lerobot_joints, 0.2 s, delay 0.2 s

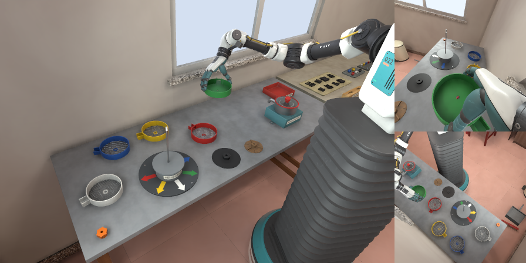R joints 22 54 83 86 -81 -15, 474 -434 224, -15 39 -91, 94 34 0, 96, tips 16 -21 117, 21 119 115, 3 117 121, -13 114 118, -28 109 99. Torso joints 435. Base. Camera 738 582 790, -13 -77 -63, -99 14 3
{"j1.pos": 22.3, "j2.pos": 53.6, "j3.pos": 82.8, "j4.pos": 86.1, "j5.pos": -81.3, "j6.pos": -14.7, "grip.pos": 100, "thumb_x.pos": 15.7, "thumb_y.pos": -21.4, "thumb_z.pos": 117.5, "index_x.pos": 20.8, "index_y.pos": 119.1, "index_z.pos": 115.0, "middle_x.pos": 3.5, "middle_y.pos": 116.9, "middle_z.pos": 120.5, "ring_x.pos": -12.7, "ring_y.pos": 113.9, "ring_z.pos": 117.6, "little_x.pos": -28.3, "little_y.pos": 109.2, "little_z.pos": 98.8, "t1.pos": 435.3, "forward.pos": 0.0, "left.pos": 0.0, "turn_left.pos": 0.0}

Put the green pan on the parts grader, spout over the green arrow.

{"j1.pos": 19.1, "j2.pos": 49.9, "j3.pos": 94.0, "j4.pos": 70.4, "j5.pos": -72.6, "j6.pos": 10.3, "grip.pos": 100, "thumb_x.pos": 12.7, "thumb_y.pos": -12.4, "thumb_z.pos": 120.5, "index_x.pos": 20.7, "index_y.pos": 114.1, "index_z.pos": 116.9, "middle_x.pos": 3.9, "middle_y.pos": 106.7, "middle_z.pos": 122.7, "ring_x.pos": -11.8, "ring_y.pos": 110.5, "ring_z.pos": 118.6, "little_x.pos": -28.0, "little_y.pos": 109.8, "little_z.pos": 98.5, "t1.pos": 435.3, "forward.pos": 0.0, "left.pos": 0.0, "turn_left.pos": 0.0}
